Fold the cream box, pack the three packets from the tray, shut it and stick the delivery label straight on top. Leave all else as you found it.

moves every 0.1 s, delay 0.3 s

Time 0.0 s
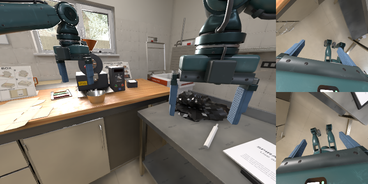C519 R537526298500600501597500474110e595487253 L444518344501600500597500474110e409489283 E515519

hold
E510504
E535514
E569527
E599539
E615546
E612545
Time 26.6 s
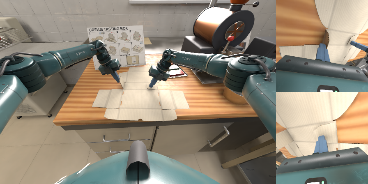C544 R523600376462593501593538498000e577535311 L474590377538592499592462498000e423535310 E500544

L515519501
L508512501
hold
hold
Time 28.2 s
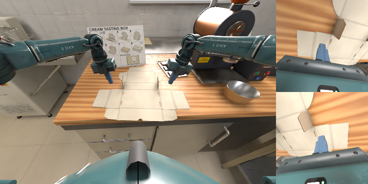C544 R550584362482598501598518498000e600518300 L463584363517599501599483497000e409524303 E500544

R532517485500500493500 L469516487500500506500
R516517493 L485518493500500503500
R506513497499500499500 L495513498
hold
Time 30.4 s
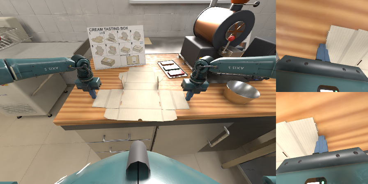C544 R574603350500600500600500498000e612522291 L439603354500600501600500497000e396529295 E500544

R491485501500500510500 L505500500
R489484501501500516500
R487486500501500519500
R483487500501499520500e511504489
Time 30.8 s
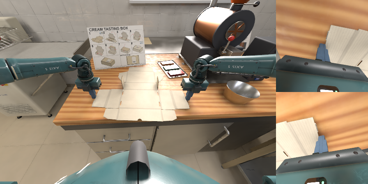C544 R573601350501600500600499497000e611521291 L439603354498600501600502497000e396529295 E500544

R477486501501499520500e508505492
R469485501500499519500e504505496
R460490501500500513500
R459495501500500506500
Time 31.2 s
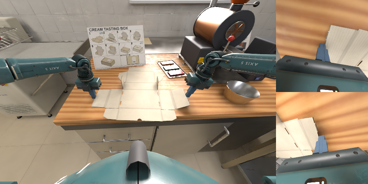C544 R571595350481598501598519496000e617523286 L439603354498600501600502497000e396529295 E500544

R460504501500500501500
R464515500500500498500
R472521500500500498500
R479522500
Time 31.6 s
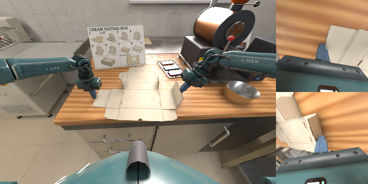C544 R558590350461592501592539497000e616524287 L439603354499600501600502497000e397529295 E500544

R487521501
R493517501
R497510500 L504500500
R499505500 L506500500
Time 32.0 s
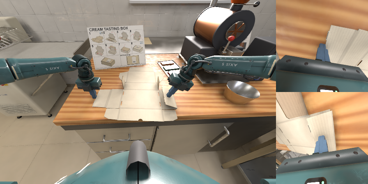C544 R545596350463593501593537497000e609526294 L440603354499600501600501497000e397529295 E500544

hold
L507499500
L507495500499500498500
L507489500499500496500
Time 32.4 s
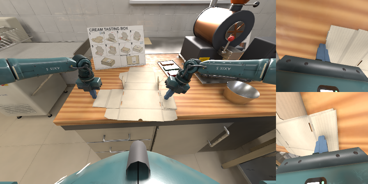C544 R542601351463593501593537497000e608527296 L440603354499600501600502497000e397529296 E500544

L510484500499501489500
L512483500500501482500
L514485500500500479500
L518486500499500479500e490504491
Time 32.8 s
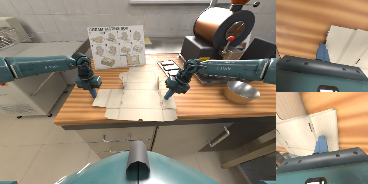C544 R542601351463593501593537497000e608527296 L440600354501600500600499498000e397528295 E500544

Re498500502 L529485499499501480500
L540486499499501483500
L548496498499501490500
L548509498
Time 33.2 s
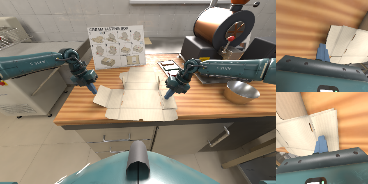C544 R543600351463593502593537497000e608527296 L444592354528596500596472498000e391529291 E500544

L542516500500500501500
L533521499
L523524499500500501500
L514522499
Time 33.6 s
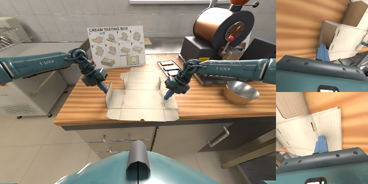C544 R542601351463593501593537497000e608527296 L462592353539592499592461497000e395531294 E500544

L507513500
L503505500
hold
hold
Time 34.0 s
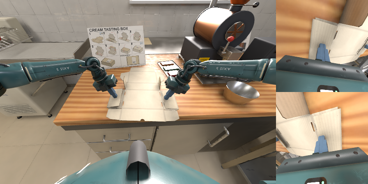C544 R542601351463593501593537497000e608527296 L471600353537593500593463497000e401534299 E500544

hold
R504489500500500500500 L496487500500500500500
R511473500500500499500 L489472501500500501500
R516462500500500498500 L484463501500500502500
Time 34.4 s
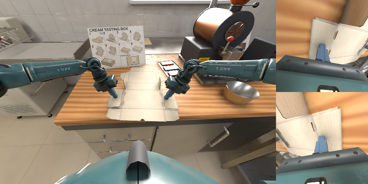C544 R542601351463593501593537497000e608527296 L471600353537593500593463497000e401534299 E500544

R516462497500500497500 L484463497500500503500
R516470485499500494500e509479486 L482471485500500507500e488478488
R517478471499500490500 L480481470500500511500
R518487460499500486500 L480489460500500513500
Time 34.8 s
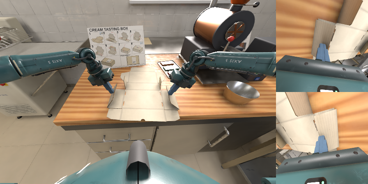C544 R547589350465594501594535497000e610523293 L467589353535594500594465497000e399530297 E500544

R517496456500499485500 L483498458500500515500
R511516462499499484500 L488517464500500516500
R504532471499500485500 L495532474500501514500
R500535482499500489500e490500511 L499535484499501510500e508503509
